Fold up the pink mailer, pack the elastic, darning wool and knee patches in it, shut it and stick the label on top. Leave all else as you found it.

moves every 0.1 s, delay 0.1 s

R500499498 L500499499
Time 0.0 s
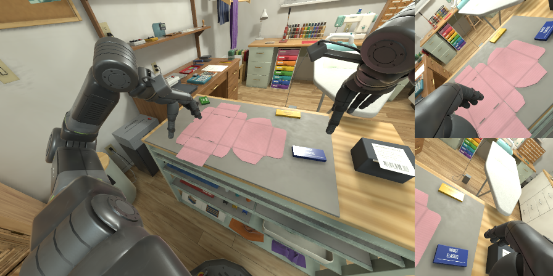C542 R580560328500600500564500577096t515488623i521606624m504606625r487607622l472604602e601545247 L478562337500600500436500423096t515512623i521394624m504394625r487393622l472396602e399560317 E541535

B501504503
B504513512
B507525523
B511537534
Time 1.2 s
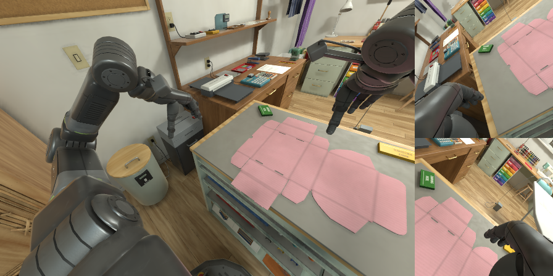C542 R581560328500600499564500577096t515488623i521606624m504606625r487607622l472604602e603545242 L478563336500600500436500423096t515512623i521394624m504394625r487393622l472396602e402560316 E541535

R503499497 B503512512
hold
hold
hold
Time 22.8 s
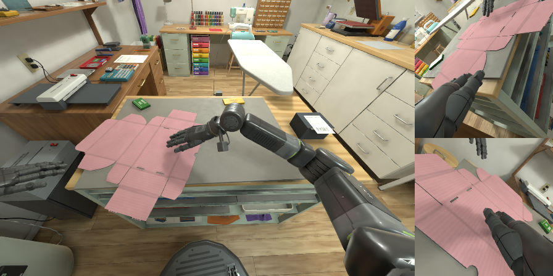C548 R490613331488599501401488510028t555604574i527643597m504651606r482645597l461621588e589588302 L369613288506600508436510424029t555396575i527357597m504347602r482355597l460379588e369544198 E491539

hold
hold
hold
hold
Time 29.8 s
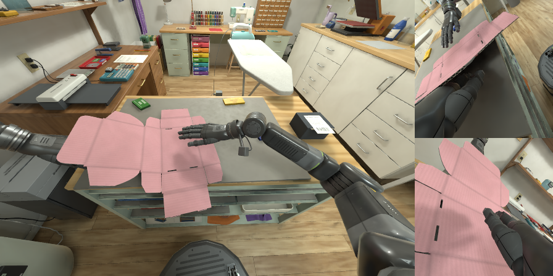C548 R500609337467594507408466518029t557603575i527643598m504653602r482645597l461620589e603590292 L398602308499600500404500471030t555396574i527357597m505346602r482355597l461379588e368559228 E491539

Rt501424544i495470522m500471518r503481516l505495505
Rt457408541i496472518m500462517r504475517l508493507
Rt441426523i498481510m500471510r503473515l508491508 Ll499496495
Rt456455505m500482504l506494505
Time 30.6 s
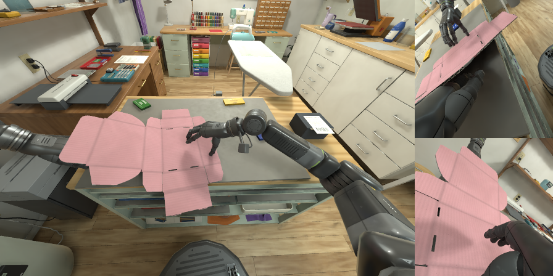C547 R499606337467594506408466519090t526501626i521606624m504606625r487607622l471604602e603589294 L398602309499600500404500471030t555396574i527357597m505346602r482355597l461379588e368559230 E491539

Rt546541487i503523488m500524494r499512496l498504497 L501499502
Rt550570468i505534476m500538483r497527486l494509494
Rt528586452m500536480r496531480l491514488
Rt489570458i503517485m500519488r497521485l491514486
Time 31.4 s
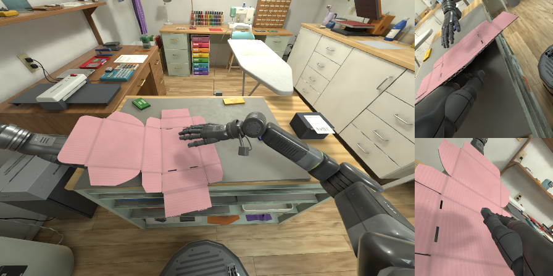C548 R500609337467594507408466518028t558602575i526640601m504651603r483643600l461620588e603590292 L397602308499600500404500471030t555396574i527357597m505346602r482355597l461379588e368559228 E491539

R505501503500492496500t498501500i500503496
R507502505500487493500t499501499i500503496
R508502505500485492500
R509503506500485492500
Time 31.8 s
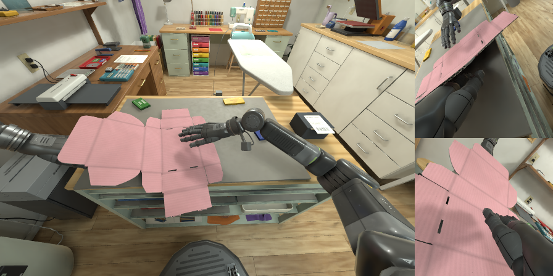C548 R501610338472596503404472507028t556604575i526640601m504653602r482645597l460621588e601589294 L397602308499600500404500471030t555396574i527357597m505346602r482355597l461379588e368559228 E491539

R509504505500485493500
R509507505500485493500
R508512504500485493500
R507517504500489494500 Ll500501500
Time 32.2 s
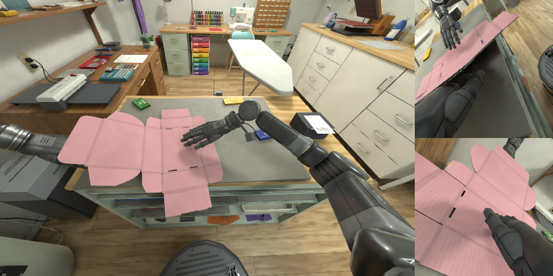C548 R505613340482598498403482487027t555604574i526640601m504653602r482645597l460621588e596586299 L398602308499600500404500471030t555396574i527357597m505346602r482355597l461379588e368559228 E491539

R504520502500494496500
R502521500
R501520499 Ll499496495
R501516499m500501500
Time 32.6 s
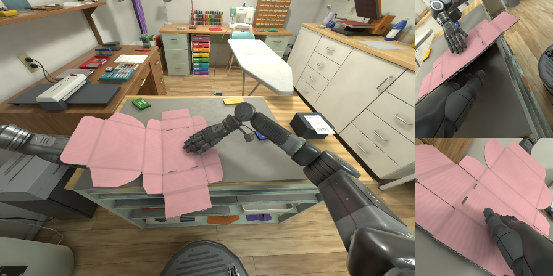C548 R506620341486599497403486479029t555604574i526642599m504654600r482645597l460621588e592587300 L398602308499600500404499471030t555396574i527357597m505346602r482355597l461382591e368559228 E491539

R501513499i500502498m500500501r500499501
Ri501501499m500497505r500499501
Rm500496505r500498502
Ri500499500r500497503
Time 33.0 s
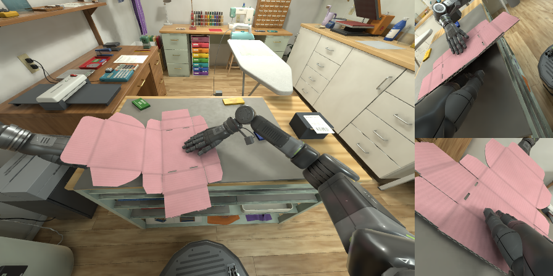C548 R506622342483598497404482479033t555604574i527646594m505658596r483648594l460621588e592589299 L397602308499600500404499471030t555396574i527357597m505346602r482355597l461379588e367559229 E491539

R500506498i500499500
R501510499i500499500m500495507r499496504
R502514499i500499500m500494507 L502500500500500499500
R502514499i500498500 L510504502502496494500
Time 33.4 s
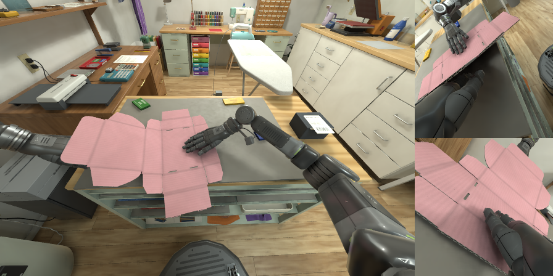C548 R506623342481598497404481479032t555604574i527645595m505657597r483647595l460621588e592590299 L397602308499600500404499471030t555396574i527357597m505346602r482355597l461379588e367559229 E491539

Ri500498500m499493507r499497504 L520508505505491488500
Ri500499500m499492509r499495506 L526510506506488485500
Ri500498501r499494507 L527511507507488484500
Ri500497503m499491511r499495506l500501498 L530510508507487485500
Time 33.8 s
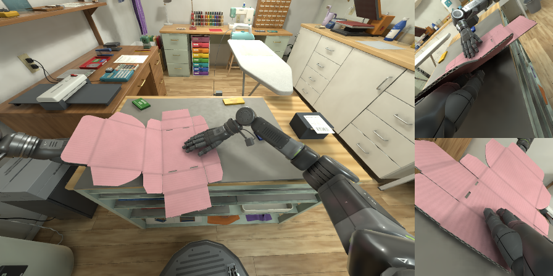C547 R506624342480598497404480479033t555604574i527647591m505659595r482648593l460622587e592591299 L406606311514599507409516461029t555396574i527357597m505347602r482355597l460379588e367560226 E491539

Ri500496504m499490512r499495507l500502497 L534509509507486487500
Ri500496505m499489512r499492509l500502497 L538502510504486493500
Ri500496505m499488513r499493509l500502496 L541495510500487499500
Ri499495506m499488514r499493508l499502496 L542487510495489506500e501496517
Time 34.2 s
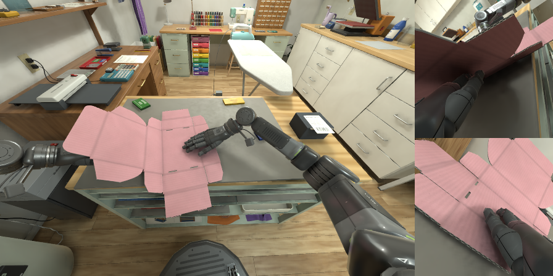C547 R506623342480598497404480479032t555604574i527646592m505658596r482648594l461621587e592591299 L419608315525595518421531446029t555396574i527357597m505348603r482355597l460379588e367562222 E491539

Ri500495506m499487514r499492509l499502497 L543482509492492511500m500498497
Rm499487514r499491509 L542478509490494514500m500498497
Ri500495506m499487514r499491509l500502498 L539479508490495514500i501498498m500498497
Ri500495507m499486515 L525485506493497510500
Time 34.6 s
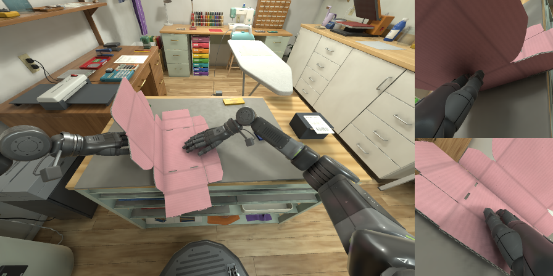C547 R506623342480598498404480479031t555604574i527645594m504656597r482646596l460621587e592591299 L435602318511599509425514436029t555396574i526358598m504347602r482355597l460379588e368561232 E491539

Rr500491509 L511493504i500498497l500501500
Rm499486515 Li500497497
Ri500495507m500485516l500500499 Lm501500500
Ri500494507m500485516r500491509 Lm501500500l499496495
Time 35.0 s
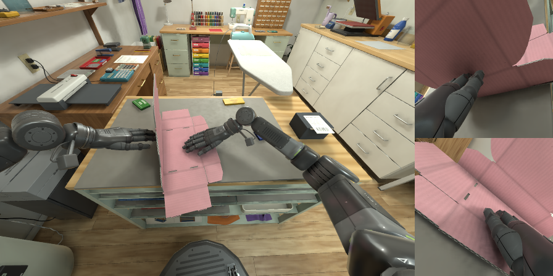C547 R506623342479598497405479479031t555604574i527644595m504656599r482645597l460623585e592591299 L439599319505600505426507434030t555396574i526357597m504346601r482355597l461382591e370560241 E491539

Rm500483517r500491509 L506504502498500502500i501499499m500500501
Ri500495506m500482518r500491510l500500499 L517512504496500504500i501501500
Ri500494506l500500499 L526520506496500505500i501501501
Rr500492508l500500499 L528525507497500504500i501500499m501500500
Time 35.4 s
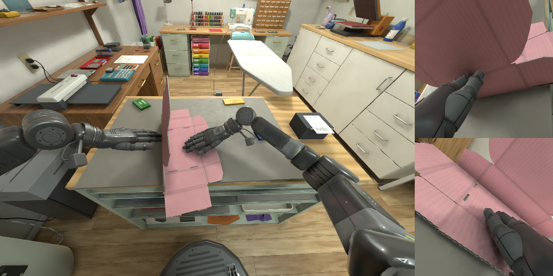C547 R506623342479598497405479479030t555604574i527644597m504655600r482644598l461621588e592591299 L442602320502600502426503433030t555396574i527357597m503345601r482355597l460379588e371560244 E491539

Ri500496505m500482517l500500499 L522521505i500499499m502502502
Ri499495505r500493507l499503496 L511513503
hold
Ri500496505 Li500501501m501504504
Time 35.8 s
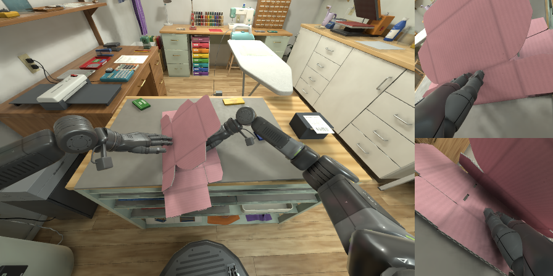C547 R505623342479598497405479479029t555604574i527643597m504655601r482644599l461619590e592591299 L449608321501600502426502433031t555396574i527356596m504344598r482355597l460379588e375564251 E491539

Ri500495505m500482516 L501503500m501505505
Ri500495505r500494506 Lm501505506
Ri499491508 Lm501504505
Ri500496504m500482516 Lm502506507
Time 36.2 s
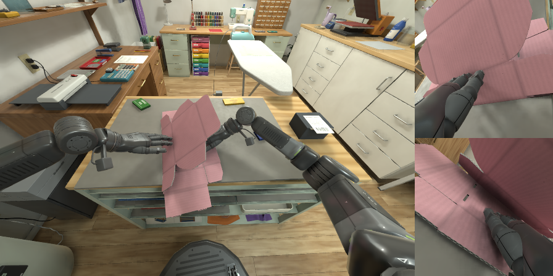C547 R505622342479598497405478479029t555604574i527642599m504654602r482643599l461620589e592591299 L449608321501600503426503433031t555396574i527357597m504344598r482355597l460379588e375564251 E491539

Ri500497503r501495505
Ri500497502r501496504
Ri500497501 Lm502506507
L500503500497501503500m502506507
Rr501496504
Rr500496504 Lm502507508
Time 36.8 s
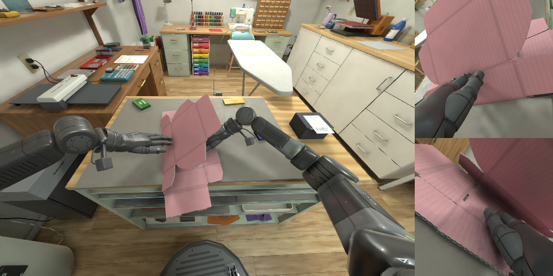C547 R505623342479598497405479479029t555604574i527643597m504654601r482644598l461620589e592591299 L449608321501600502426502433031t555396574i527357597m504344599r482355597l460379588e375564251 E491539

Ri500498501 Lm502508509
Ri500499501m500481517
Ri500499501 L493500502m503508510
Ri500496505m500480518 L478494506m503509510l500501500e496491495
Ri500499501m500479519 L465491512
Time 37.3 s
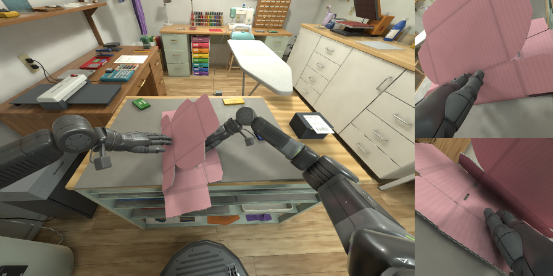C547 R505623342479598497405479479030t555604574i527644595m504655600r482645597l461620589e592591299 L447607322501600502425502433030t555396574i527357597m506346601r482355597l460379588e374564251 E491539

Ri500499502 L461493519m500504504
R504511499i500498503m500478519 L464501523m499501501l499496495
R505508499i500498503m500478520 L469510527m498495495
R505504499i500497504m500477520 L479518529m498494494
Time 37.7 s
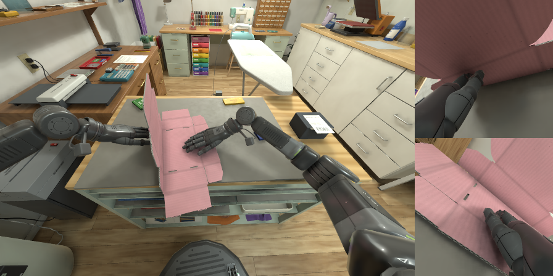C548 R505622342479598497404479479030t555604574i527644596m504655600r482645597l461620588e592591299 L433606329500600500425500433026t555396574i527357597m506353609r482355597l461381590e373561248 E491539

R505501500i500496505r501496505 L495525528m499494494
R505502497500504493500i500496505m500478519e505492502 L506521526500502500500
R505504491500510494500 L512512524501506500500m500498498
R505506486500515494500 L512502524501509500500m500498497
